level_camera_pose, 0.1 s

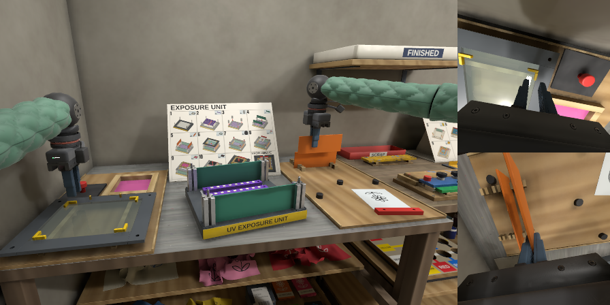R 325 233 922, 0 100 1, 22 1 -98, 3. L -412 279 608, -1 100 0, -17 0 99, 20. Base. Camera 353, 0 28 96, 100 0 0
R581558481500600501522501402003 L397570402499600500483500599020 B500500500

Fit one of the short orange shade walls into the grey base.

R576555472500600500545500411000
